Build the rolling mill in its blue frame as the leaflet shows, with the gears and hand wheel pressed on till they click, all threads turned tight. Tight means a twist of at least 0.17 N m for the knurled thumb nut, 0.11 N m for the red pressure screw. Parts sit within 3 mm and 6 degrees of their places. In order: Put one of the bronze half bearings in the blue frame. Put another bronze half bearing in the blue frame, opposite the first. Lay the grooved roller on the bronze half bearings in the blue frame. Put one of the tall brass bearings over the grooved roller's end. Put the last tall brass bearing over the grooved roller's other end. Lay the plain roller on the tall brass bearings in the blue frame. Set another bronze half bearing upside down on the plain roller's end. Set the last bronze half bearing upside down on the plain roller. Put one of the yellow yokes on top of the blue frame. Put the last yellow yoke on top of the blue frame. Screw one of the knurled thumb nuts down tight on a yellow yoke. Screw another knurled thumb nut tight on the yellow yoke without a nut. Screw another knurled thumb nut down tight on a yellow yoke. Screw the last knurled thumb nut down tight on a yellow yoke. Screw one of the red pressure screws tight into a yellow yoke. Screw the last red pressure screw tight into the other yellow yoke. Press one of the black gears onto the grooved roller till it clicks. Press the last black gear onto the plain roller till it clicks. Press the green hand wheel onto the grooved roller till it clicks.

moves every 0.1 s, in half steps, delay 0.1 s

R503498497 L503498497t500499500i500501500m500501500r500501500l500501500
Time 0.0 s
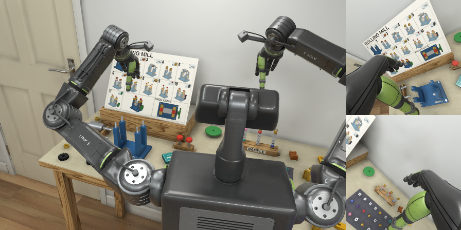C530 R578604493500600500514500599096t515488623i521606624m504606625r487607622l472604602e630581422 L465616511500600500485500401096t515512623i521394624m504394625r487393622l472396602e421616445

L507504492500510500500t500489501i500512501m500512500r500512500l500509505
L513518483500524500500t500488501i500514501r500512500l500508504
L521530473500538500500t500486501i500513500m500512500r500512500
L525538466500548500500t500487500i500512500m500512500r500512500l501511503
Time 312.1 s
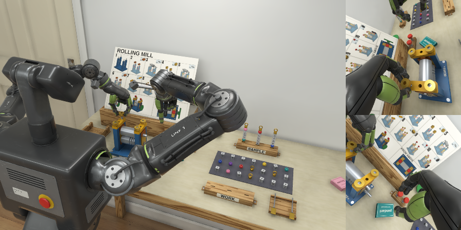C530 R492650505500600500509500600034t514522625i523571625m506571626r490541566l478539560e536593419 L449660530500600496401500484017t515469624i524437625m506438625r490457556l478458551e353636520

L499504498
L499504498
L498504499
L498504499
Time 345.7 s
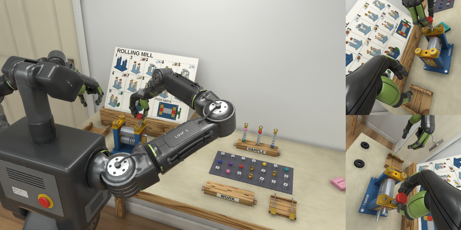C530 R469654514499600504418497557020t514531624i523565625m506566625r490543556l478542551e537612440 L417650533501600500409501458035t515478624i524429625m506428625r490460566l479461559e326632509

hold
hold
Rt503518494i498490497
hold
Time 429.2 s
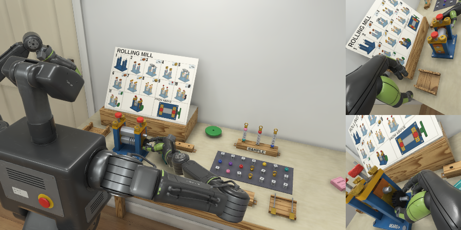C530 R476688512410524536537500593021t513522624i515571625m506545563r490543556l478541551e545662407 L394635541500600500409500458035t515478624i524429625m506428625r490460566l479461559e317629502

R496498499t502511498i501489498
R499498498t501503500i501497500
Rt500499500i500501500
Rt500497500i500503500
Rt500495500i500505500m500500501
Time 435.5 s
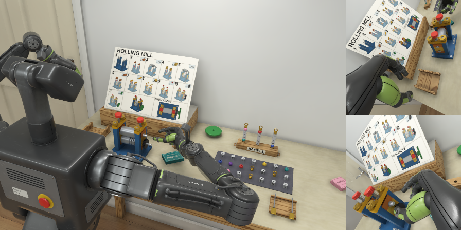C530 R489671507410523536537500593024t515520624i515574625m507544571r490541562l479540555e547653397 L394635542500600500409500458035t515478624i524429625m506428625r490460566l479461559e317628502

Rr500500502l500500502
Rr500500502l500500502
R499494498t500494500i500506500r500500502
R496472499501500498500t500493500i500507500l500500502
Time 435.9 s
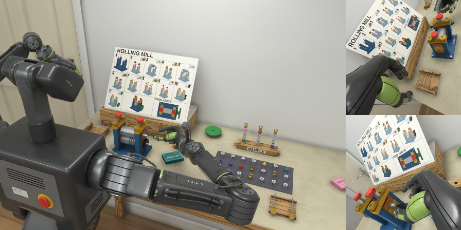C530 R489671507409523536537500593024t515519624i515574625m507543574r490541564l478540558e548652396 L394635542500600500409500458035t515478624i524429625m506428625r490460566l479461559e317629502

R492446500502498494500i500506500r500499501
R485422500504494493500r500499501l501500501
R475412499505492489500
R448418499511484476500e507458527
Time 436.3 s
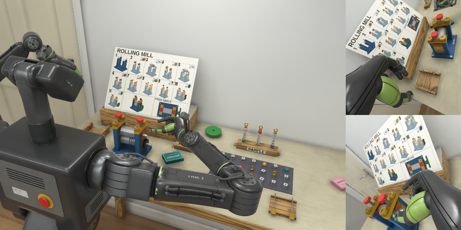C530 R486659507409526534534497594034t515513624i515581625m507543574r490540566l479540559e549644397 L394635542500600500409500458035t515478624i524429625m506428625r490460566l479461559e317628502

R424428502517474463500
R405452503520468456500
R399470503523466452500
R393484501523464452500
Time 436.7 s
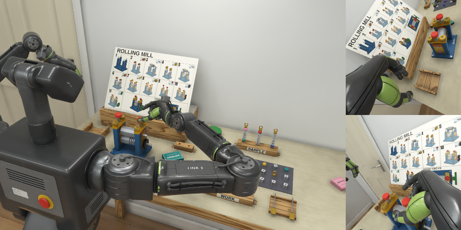C530 R470647507414547521512478597035t515513624i515581625m507543574r490540566l479540559e550637407 L394635542500600500409500458035t515478624i524429625m506428625r490460566l479461559e317629503

R393486501523464452500e484468595
R394486499525464453500e472460602
R394488499525464453500e463456604
R392492499523466452500e452450605
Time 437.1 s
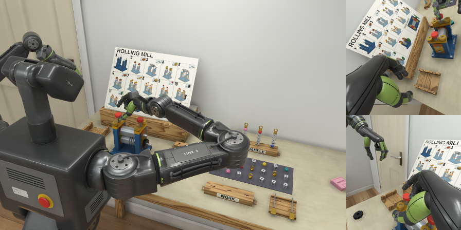C530 R448646507432572511476464590035t515513624i515581625m507543574r490540566l479540559e546630428 L394635542500600500409500458035t515478624i524429625m506428625r490460566l479461559e317629502

R392494499523466451500
R392498497523464451500
R393502495523464452500
R393514495522466454500e401442587
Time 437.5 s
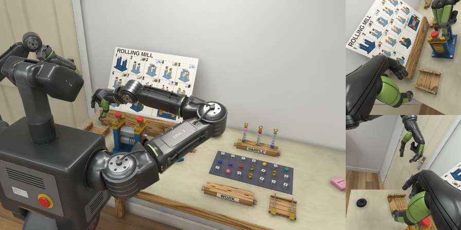C530 R426647507459591510440465572035t515513624i515581625m507543574r490540566l479540559e532619450 L394635542500600500409500458035t515478624i524429625m506428625r490460566l479461559e317629502

R395530496522466454500e391446578
R404550494521468456500
R412566493520472462500
R423576494519476466500
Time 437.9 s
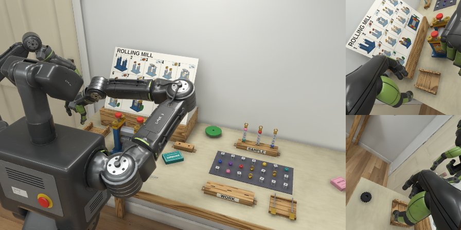C530 R405656506487597519416480550035t515513624i515581625m507543574r490540566l479540559e510608467 L394635542500600500409500458035t515478624i524429625m506428625r490460566l479461559e317629502

R433582494516478469500
R441582495514480473500e416544544
R447578495513482477500e429576541
R462568495509486484500e451588531
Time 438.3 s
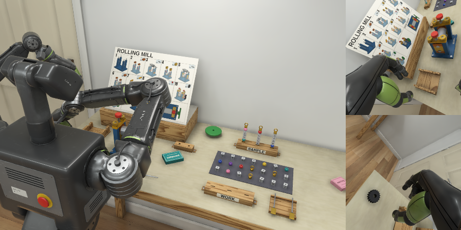C530 R392673506505596529406495534035t515513624i515581625m507543574r490540566l479540559e489612477 L394635542500600500409500458035t515478624i524429625m506428625r490460566l479461559e317628503

R478560496505492489500e471588521
R493550496e488576511
R499540496e498568506
R501524496e499542502
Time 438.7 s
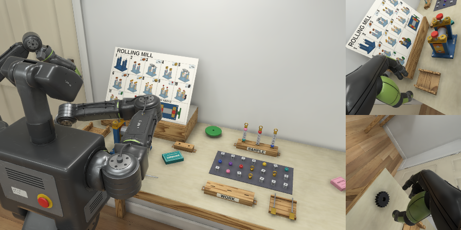C530 R387686506510594533404500529035t515513624i515581625m507543574r490540566l479540559e482629482 L394635542500600500409500458035t515478624i524429625m506428625r490460566l479461559e317629503

hold
hold
hold
hold
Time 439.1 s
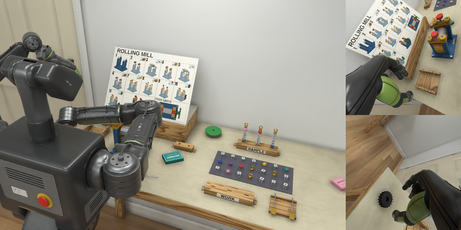C530 R387688506510594533404500529035t515513624i515581625m507543574r490540566l479540559e482635482 L394635542500600500409500458035t515478624i524429625m506428625r490460566l479461559e317628502

hold
R502496499
R504496499
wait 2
R501498496
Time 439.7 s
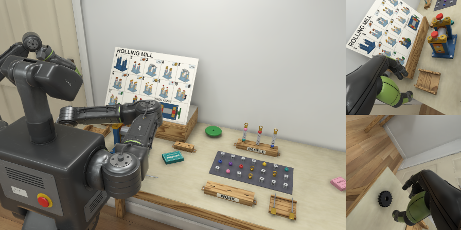C530 R388688506510594533404500529035t515513624i515581625m507543574r490540566l479540559e482635482 L394635542500600500409500458035t515478624i524429625m506428625r490460566l479461559e317628502

hold
R501510496e500516500
R500528494500498500500e498542499
R500542494e497564497
R499542496e500566494
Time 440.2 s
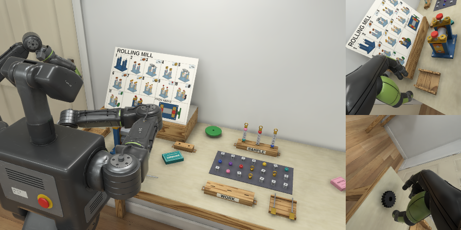C530 R387692505510594533404500528035t515513624i515581625m507543574r490540566l479540559e483639482 L394635542500600500409500458035t515478624i524429625m506428625r490460566l479461559e317629503

R499538496e496558493
R501528496e496546493
R501518496e498536493
R501512496e498530493
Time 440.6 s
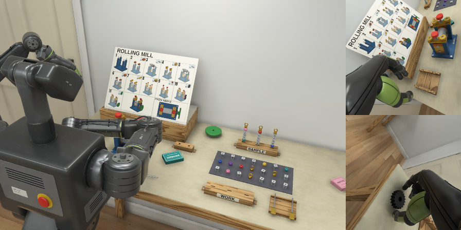C530 R387699505510594533404500528035t515513624i515581625m507543574r490540566l479540559e482651480 L394635542500600500409500458035t515478624i524429625m506428625r490460566l479461559e317628503

R501508498e497522495
R502506499
R502506499
Rt501500501
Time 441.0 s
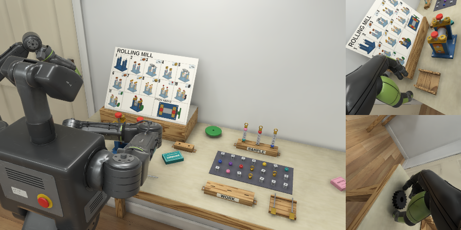C530 R387700505509594533404500528034t514512624i514581625m507543574r490540566l479540559e482655479 L394635542500600500409500458035t515478624i524429625m506428625r490460566l479461559e317628503

Rt502500501
Rt501513500i501488500
R503506503t501512500
R503506503499500498500i501488500
R504508501499500498500t502503499i501496499
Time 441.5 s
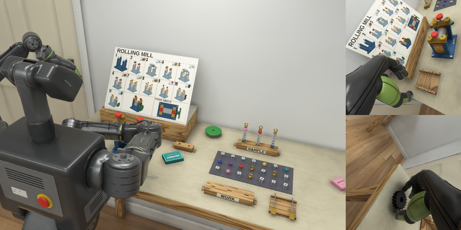C530 R387700505509594533404500528026t514519625i514575625m507543574r490540566l479540559e482655479 L394635542500600500409500458035t515478624i524429625m506428625r490460566l479461559e317628503

R504508499t502507498i502491498m500500498r500500498l500500498
Rt501514497i502486497m500500497r500500497
Ri502484497m500500497l501500497
Rt501514497i502483496m500500497r500500497
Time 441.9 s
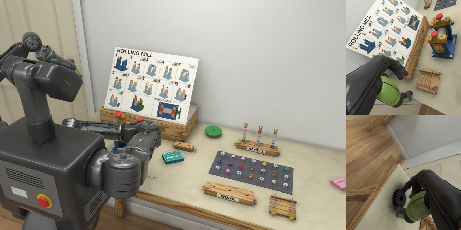C530 R387700506509594533404500527021t515522624i515573625m507543573r490540564l479540558e482655479 L394635542500600500409500458035t515478624i524429625m506428625r490460566l479461559e317628503

Rt502514497i503482496m500500497r500500497l501500498
Rm500500497r500500497l500500498
Rm500500497r500500497l500500498
hold
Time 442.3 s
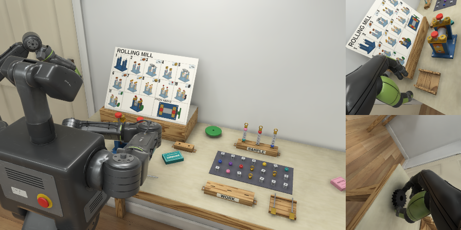C530 R387700506509594533404500527020t514523624i515572625m507543569r490540561l479540555e482655479 L394635542500600500409500458035t515478624i524429625m506428625r490460566l479461559e317628503

Rt501514497m500500497r500501497l500501498
hold
Rm500500497l500501498
R505498497m500501498r499501499
R505480497
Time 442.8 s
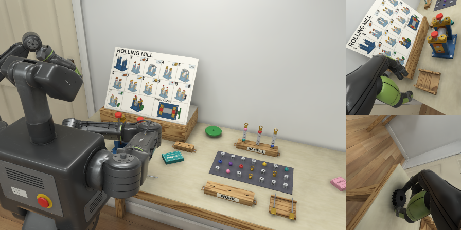C530 R387700506509594533404500528020t515523624i515572625m507543564r491541557l479541552e482655479 L394635542500600500409500458035t515478624i524429625m506428625r490460566l479461559e317628503

R507456498498502501500
R509432498499504504500t501514497i502485497m500501499r500501499l500501499
R521414500495508509500t501508499i501490499e524450505
R535402500490514514500t501510498i501488498r500502499e542448500
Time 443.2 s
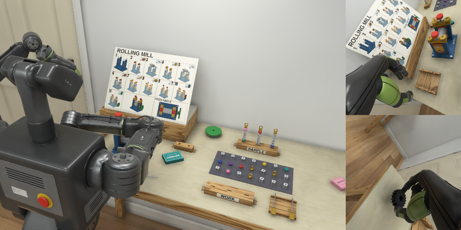C530 R388690506509595531404499530021t514522624i516572625m507545563r490542556l478542551e483651480 L394635542500600500409500458035t515478624i524429625m506428625r490460566l479461559e317628503

R548396502488518519500t501512498i501486497e548456493
R552394501487520521500t501515497i501485496
R554394502485520521500t501517496i501484495
R552396499485520521500i502484496
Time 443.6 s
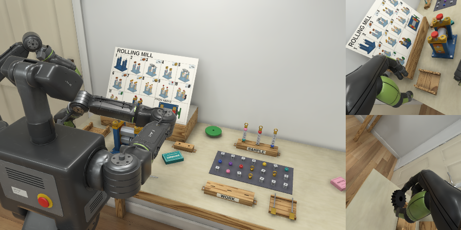C530 R398668506499598522410489543021t514522624i515571625m507545563r490543556l478542551e494641479 L394635542500600500409500458035t515478624i524429625m506428625r490460566l479461559e317628503

R560400501484524525500
R571408500481528528500
R587426501478534533500
R599446503474538538500
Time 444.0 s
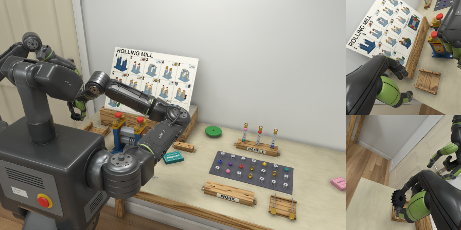C530 R411648506483598511423480561021t514522624i516571625m507545563r490543556l478542551e505637475 L394635542500600500409500458035t515478624i524429625m506428625r490460566l479461559e317628502

R608466501473540542500
R609480499472542544500e585544425
R609492499470542543500e579544417
R609498499470542543500e571544411
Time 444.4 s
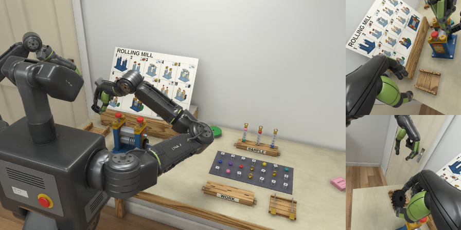C530 R433642507455589500453476585021t514522624i516571625m507545563r490543556l478542551e524644461 L394635542500600500409500458035t515478624i524429625m506428625r490460566l479461559e317629502

R607502499473542542500
R609506497473542542500
R607510497473540542500
R607512497472542544500
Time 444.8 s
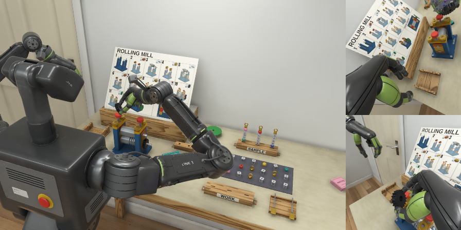C530 R455642508429571501488486598021t514522624i516571625m507545563r490543556l478542551e538653441 L394635542500600500409500458035t515478624i524429625m506428625r490460566l479461559e317629502

R606514496472542544500t503516496
R606520494470542543500
R598540494474538538500
R581566493478532533500
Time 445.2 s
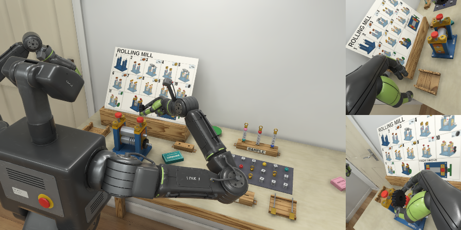C530 R477645508412546514520510597021t514522624i516571625m507545563r490543556l478542551e545657419 L394635542500600500409500458035t515478624i524429625m506428625r490460566l479461559e317629502

R558590494484524525500
R537604496490514514500e497512447
R518604497494508507500
R507594498497504503500
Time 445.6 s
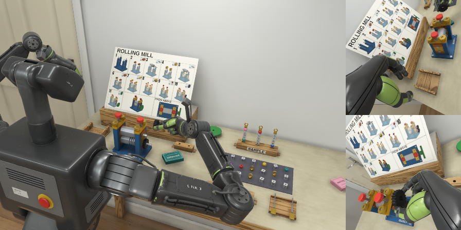C530 R488664508409534523532524592021t514522624i516571625m507545563r490543556l478542551e546660403 L394635541500600500409500458035t515478624i524429625m506428625r490460566l479461559e317629502

R496572501499502502500
R477542506499502502500
R466518511
R467504511
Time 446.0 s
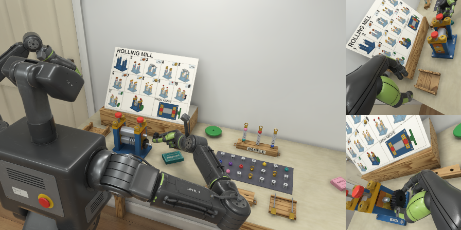C530 R486678509408532524533526591021t514522624i516571625m507545563r490543556l478542551e544665401 L394635542500600500409500458035t515478624i524429625m506428625r490460566l479461559e317629502

R477498508
R489496503
hold
hold
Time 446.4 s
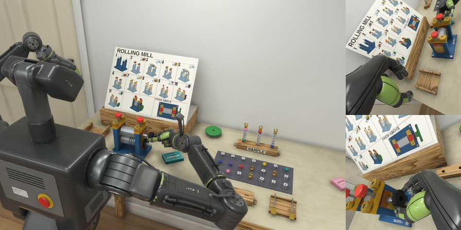C530 R482678511409532524533526591021t514522624i516571625m507545563r490543556l478542551e543667404 L394635542500600500409500458035t515478624i524429625m506428625r490460566l479461559e317629502

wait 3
R498498499
Rt503516497
R499498498
hold
hold
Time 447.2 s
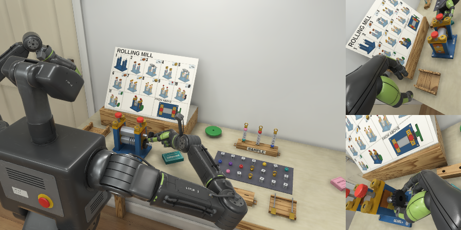C530 R482678511409532524533526591021t515522624i516571625m507545563r490543556l478542551e543667405 L394635542500600500409500458035t515478624i524429625m506428625r490460566l479461559e317629502

R497496497
R493496496501502502500
R491494495501504502500
hold
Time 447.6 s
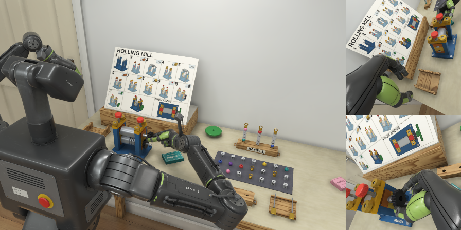C530 R481678511408532525534526591021t515522624i516571625m507545563r490543556l478542551e543667404 L394635542500600500409500458035t515478624i524429625m506428625r490460566l479461559e317629502

R496496499
R496498501
R493498502
R491498502
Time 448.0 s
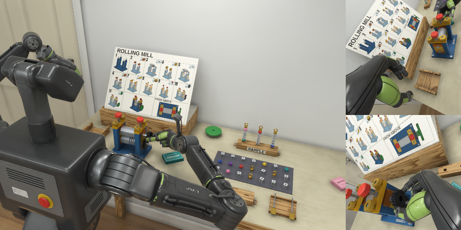C530 R480678511409531526535526590021t515522624i516571625m507545563r490543556l478542551e543667405 L394635542500600500409500458035t515478624i524429625m506428625r490460566l479461559e317629502

R489498501
R491498502
R491496502
R491496502
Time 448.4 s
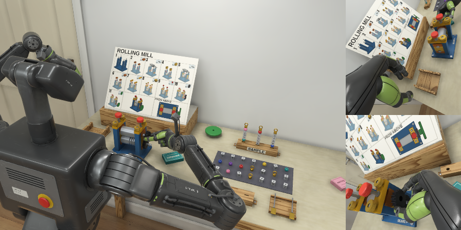C530 R478678511409531526535526590021t515522624i516571625m507545563r490543556l478542551e542669406 L394635542500600500409500458035t515478624i524429625m506428625r490460566l479461559e317629502

R491498502
R491498502
R492496500
R494496498
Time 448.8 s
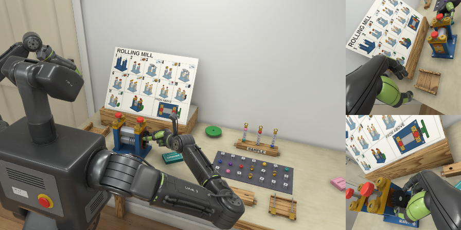C530 R476678512409531526535526590021t515522624i515571625m507545563r490543556l478542551e542670407 L394635542500600500409500458035t515478624i524429625m506428625r490460566l479461559e317629502

hold
hold
Rt502515497i501486497
R499498498t501507499i500493499
Rt500499500i500501500
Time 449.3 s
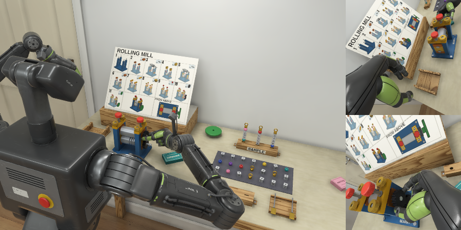C530 R476678512409531526535526590021t514522624i515571625m507545563r490543556l478542551e542670408 L394635542500600500409500458035t515478624i524429625m506428625r490460566l479461559e317629502

Rt500497500i501502500
Rt500495500i501504500
Rt501494500i501506500m500499504r500499502l500499501
Ri500505500m500498507r500498506l501498505
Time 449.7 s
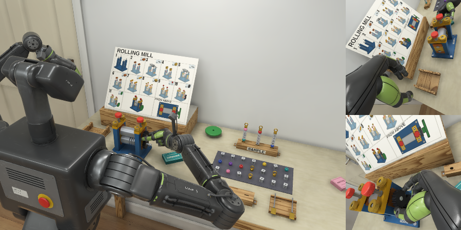C530 R476678512409531526535526590025t514519624i515574625m507545563r490543556l478542551e542670407 L394635542500600500409500458035t515478624i524429625m506428625r490460566l479461559e317629502

R502498499m500498507r500499504l500498504
R510496495m499500506r500497504l501498504
R519492491m499501505r500498504l501498503
R522494490
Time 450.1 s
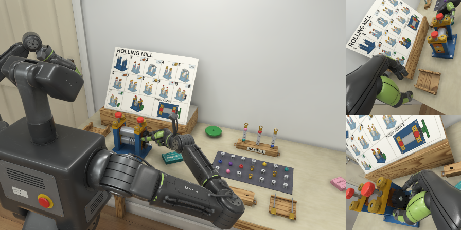C530 R477678512409531526535526590031t515515624i516579625m507543570r490541561l478539555e542669407 L394635542500600500409500458035t515478624i524429625m506428625r490460566l479461559e317629502

R519494491m500500502l500500502
R512496495r500500502
hold
Rl500501501
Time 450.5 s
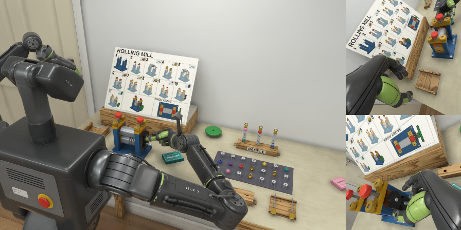C530 R481677511409531526535526590032t515514624i515579625m506544574r490540564l479538558e543667404 L394635542500600500409500458035t515478624i524429625m506428625r490460566l479461559e317629502

Rr500501501
Rt500506500i500494500
Rt500512500i500488500
Rt500512500i500488500
Rt500510500i500488500
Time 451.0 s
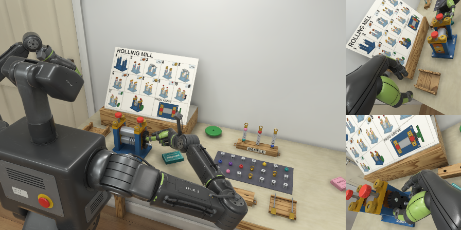C530 R481677511409531526535526590024t515520624i516573625m506543574r490540566l478539559e543667405 L394635542500600500409500458035t515478624i524429625m506428625r490460566l479461559e317629502

Rt500510500i500495500
Rt500505500i500495500
Rt500503500i500496500
Rt500503499i500494499
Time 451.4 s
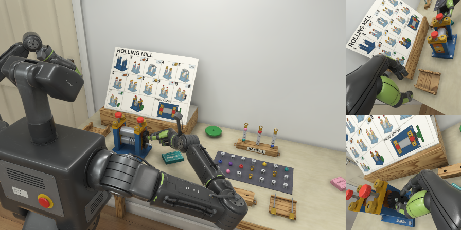C530 R481677511409531526535526590006t515532624i516563626m506543574r490540566l478539559e543667405 L394635542500600500409500458035t515478624i524429625m506428625r490460566l479461559e317629502

Rt502521493i504479492m500500498r500500498l501500499
Rt500507498i501492498m500500499r500500499l501500500
Rt501516494i502484493m500500498r500500498l500500498
R496500499t499494502i498508502m500500502r500500501l500500501
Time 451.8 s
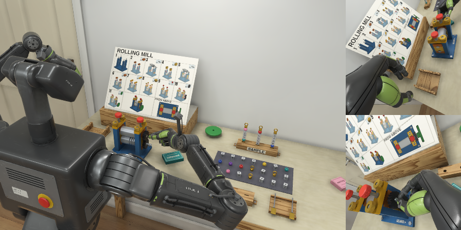C530 R481677511409531526535526590000t516541622i518552623m506543573r490540565l479539559e543667405 L394635542500600500409500458035t515478624i524429625m506428625r490460566l479461559e317629502

R492500500t500494502i499508502m500500502
R489500501
R489498501
R489498501
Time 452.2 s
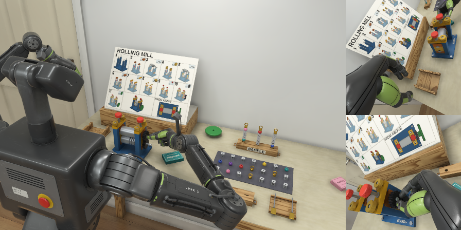C530 R479677511409531526535526590000t515536624i516558625m506544575r490540566l479539559e543668405 L394635542500600500409500458035t515478624i524429625m506428625r490460566l479461559e317629502

R489498503
R484498504t500499501i499501501
R482498503t501499501
R480498504t501499501i499502501
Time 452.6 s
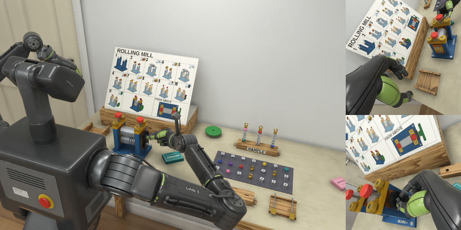C530 R479677511409531527535526590001t514535624i516558625m506544575r490540566l479539560e542668406 L395635541500600500409500458035t515478624i524429625m506428625r490460566l479461559e317629502

R477498506i500503501
R475498505t502499500i499504501
R474498505t503499500
Ri499505501
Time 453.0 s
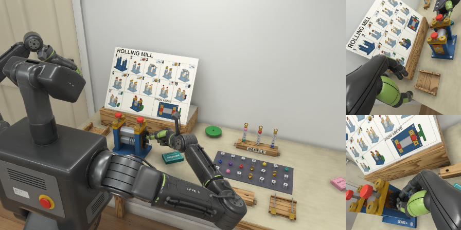C530 R479677512409531527535526590001t513534624i516557625m506543575r490540566l479539560e542669407 L395635541500600500409500459035t515478624i524429625m506428625r490460566l479461559e317629502

Ri499506501
Rt504499501
Rt505499501i499507502
Ri499507502
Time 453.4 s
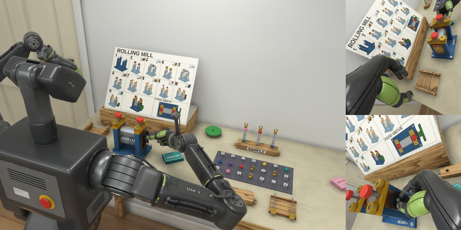C530 R479677512409532527535526590001t513534624i516557625m506544575r490540566l479539560e542669407 L395635541500600500409500458035t515478624i524429625m506428625r490460566l479461559e317629502

R469498505t506499501i499508502
R467498507
R464500508t507499501i499509502
R462500509
